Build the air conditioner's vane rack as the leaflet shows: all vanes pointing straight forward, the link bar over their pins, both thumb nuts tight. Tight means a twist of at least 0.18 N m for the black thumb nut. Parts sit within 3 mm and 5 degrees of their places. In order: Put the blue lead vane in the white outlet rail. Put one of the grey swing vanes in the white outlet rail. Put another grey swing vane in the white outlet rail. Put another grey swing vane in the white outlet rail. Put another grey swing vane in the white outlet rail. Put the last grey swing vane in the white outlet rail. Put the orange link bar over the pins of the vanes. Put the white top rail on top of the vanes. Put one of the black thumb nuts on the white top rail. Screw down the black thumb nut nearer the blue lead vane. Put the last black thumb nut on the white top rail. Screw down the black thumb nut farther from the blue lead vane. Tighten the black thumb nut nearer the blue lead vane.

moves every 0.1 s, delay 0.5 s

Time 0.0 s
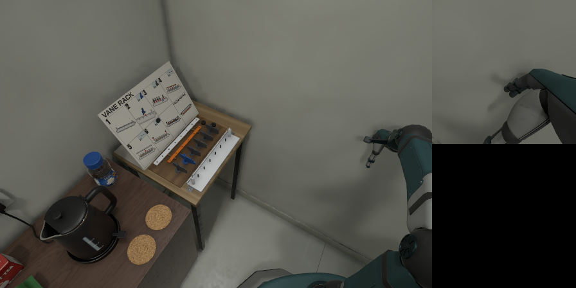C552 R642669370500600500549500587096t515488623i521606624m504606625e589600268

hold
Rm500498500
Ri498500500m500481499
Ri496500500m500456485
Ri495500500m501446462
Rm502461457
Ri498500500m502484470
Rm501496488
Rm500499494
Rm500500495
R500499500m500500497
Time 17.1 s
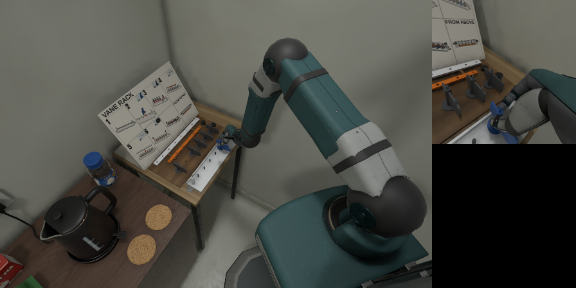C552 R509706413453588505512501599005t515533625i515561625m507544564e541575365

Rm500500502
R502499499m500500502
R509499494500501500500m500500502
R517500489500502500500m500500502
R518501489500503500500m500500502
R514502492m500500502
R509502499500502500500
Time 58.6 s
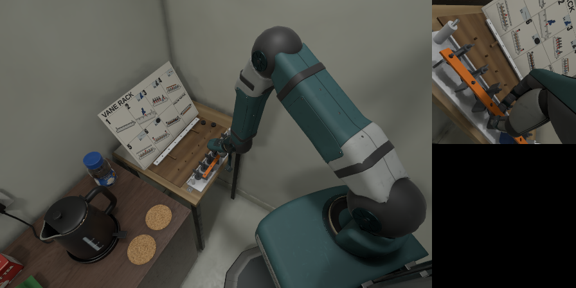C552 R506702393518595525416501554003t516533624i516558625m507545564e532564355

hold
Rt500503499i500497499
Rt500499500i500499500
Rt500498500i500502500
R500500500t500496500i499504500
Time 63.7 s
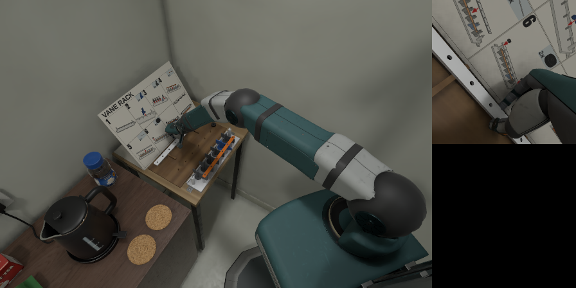C552 R458714424512598518415500553009t515529625i515562626m506543574e520601355

R501494500m500500497
R501485500
R501474500m500500497
R501465499
R507463495500500500500
R516468489501500500500
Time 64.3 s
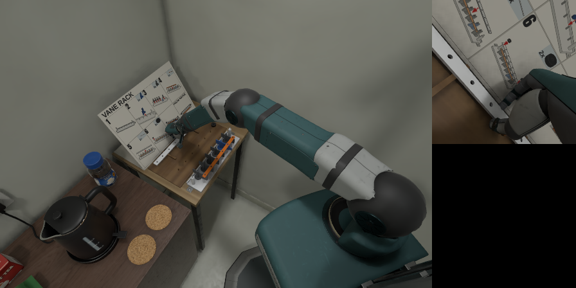C552 R458714424512598518415500553008t515530624i515562626m506544568e520601355

R526478484501500499500
R532490480501500498500
R535498479501500498500
R536500478501500498500
R536500478501500498500
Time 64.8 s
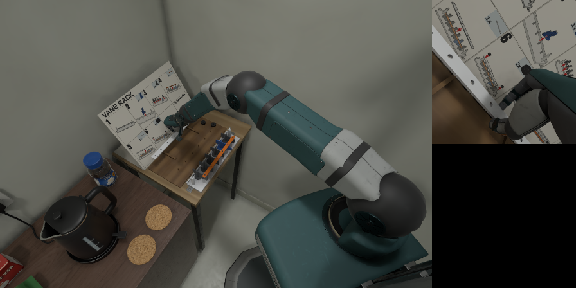C552 R459700423512598519415500553008t515530624i515562626m506544565e521586354

R536501478502500499500
R536501478502500499500
R536501479501500498500
R532500481
R526500485500501499500
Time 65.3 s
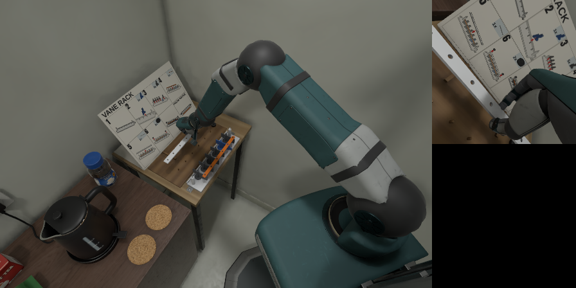C552 R476694413513597521415500553008t515530624i515562626m506544565e526568352

R517500491
R508500497500500499500
hold
hold
hold
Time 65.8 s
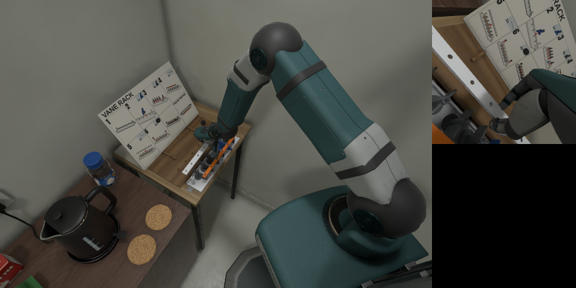C552 R494694401515596525415500553008t515530624i515562626m506544565e531560352

R500504500501500500500
R500508499
R500508499501500500500
R500508500
R500508500
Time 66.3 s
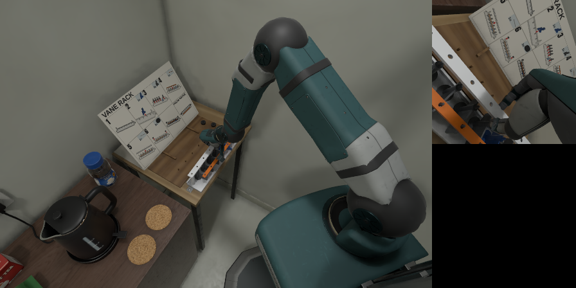C552 R499694398516596525415500553008t515530624i515562626m506544565e532558352

R500507500500500500500
hold
R500501500
hold
hold
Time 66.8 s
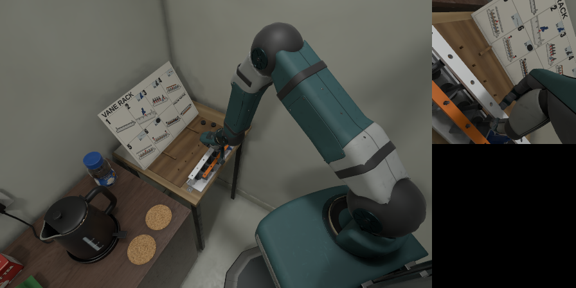C552 R499697398515595526415499553008t515530624i515562626m506544565e531561353

R500503500
R500506500
R500507500
R500507500
hold
R500501500
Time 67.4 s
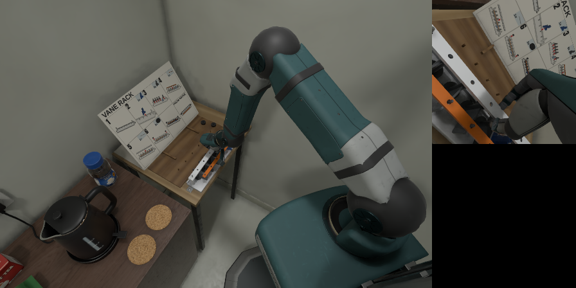C552 R499699398515595526415499553008t515530624i515562626m506544565e531563354

hold
hold
Rt501505499i501495499m500501500
Rt500502500i500498500m500501500
Rt500499500i500501500m500499500
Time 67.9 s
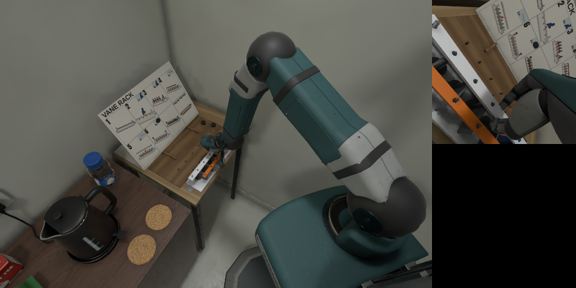C552 R499703398515595526415499553008t515530624i515562626m506544565e530566355

Rt500497500i500503500m500499500
Rt500495500i500505500
Rt500495500i500506500m500500504
Rt500498500i500504499m500500505
Ri500501499m500500503
Rm500500502
Rm500500502
R500498500
R500490501500501501500m500500502
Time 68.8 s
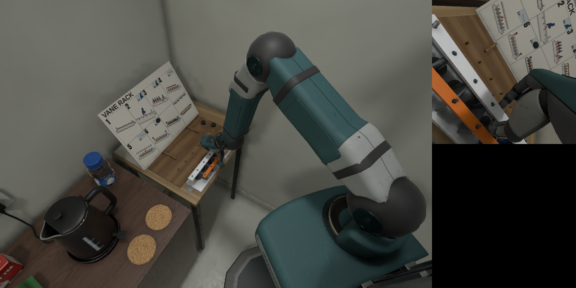C552 R499703398515595526415499553017t515524624i515569626m507543567e530566355

R501482504499503502500t500498500i499502500m500500502
R502485515497511507500m500500502
R503492526495520514500i500502500m500500502
R503498532494525518500
R504500534493526519500m500501502
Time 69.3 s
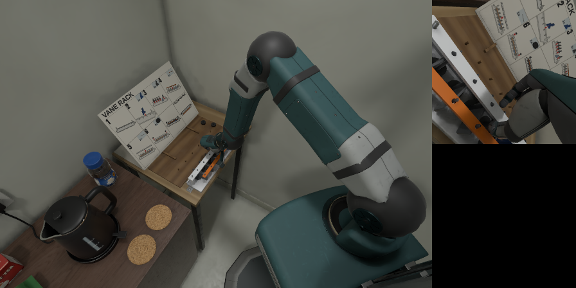C552 R499702398515595526415499553017t515524624i515569625m507543571e530566355

R505500535494526520500
R505500535494526521500
R505500535494525521500
R506501535494525522500
R506501534495524523500
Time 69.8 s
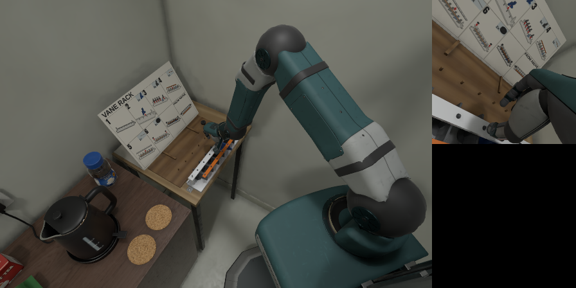C552 R499697409500599515438488577020t515523624i515571625m507543573e535564357

R506501535495523523500
R505501535495523524500
R506504534495522524500
R505515529496518521500
R505526523497514517500
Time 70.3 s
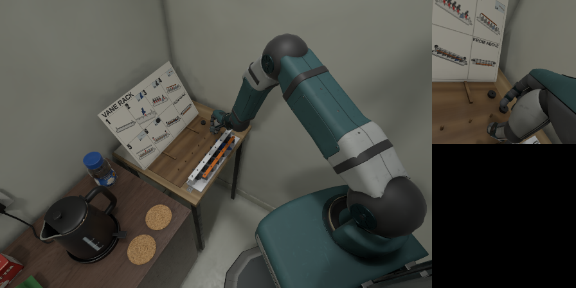C552 R500697428467594511488484598020t515523624i515572625m507544575e540571363

R504529514499508510500
R502525505500503504500
R502515500
hold
hold
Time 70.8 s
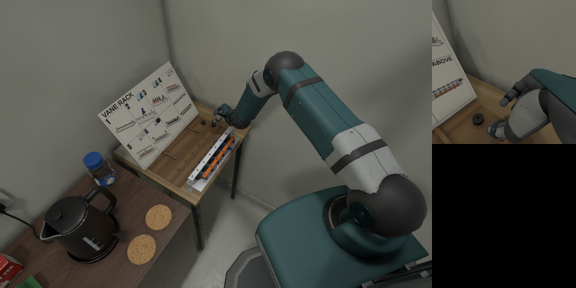C552 R501701446437575522530497595020t515523624i515572625m507544575e543584368

hold
R500506501
R500512501t500505500i500496500
R500514500
R500512500t500505500i500496500
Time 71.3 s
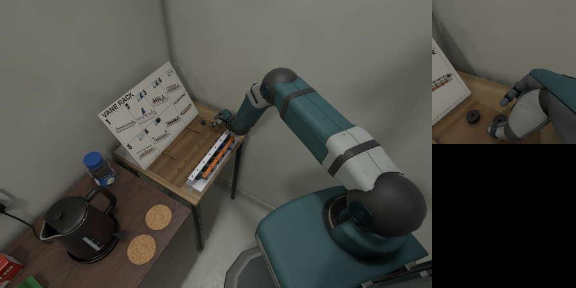C552 R501709448434571525535500594020t515523624i515572625m507544575e544596370

R501507500t500504500i500496500
Rt500504500i500496500
Rt500504500i500496500
Rt500501500i500499500
R500499500t499504499i500496499m500500498
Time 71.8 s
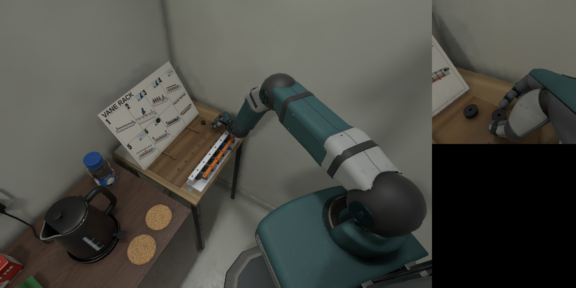C552 R501714448434571525535500594015t515527624i515568625m507544575e544600370

R500491500t500508498i501493498m500500497
R500480500t500505499i501495499m500500497
R502467499m500500497
R505459496i500496499m500500497
R515465486500501500500m500500497
R525478475500502500500t500505499i500495499
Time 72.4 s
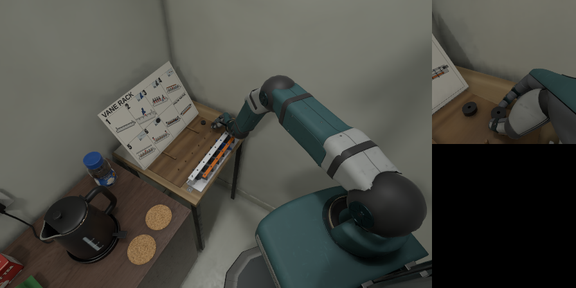C552 R501714448434571525535500594010t515529625i515565625m507544574e544602370

R531490469500503500500t501506499i501494499m500500498
R532497468500503500500t501507498m500500498
R526500473500503500500i501493498m500500497
R519501480499502500500t501508498i501492498m500500497
R510501489
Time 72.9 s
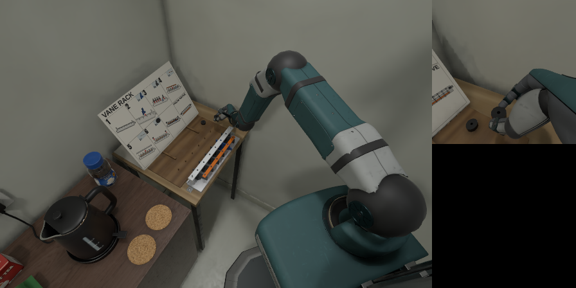C552 R506697444434571526537500593010t515530625i515565625m507544569e545584369

R503500496500501500500t500507498i501493498m500501498
Rt500504499i500496499m499500500
R500500500500500500500m499500502
R500501500m500499503
R500504500501500500500
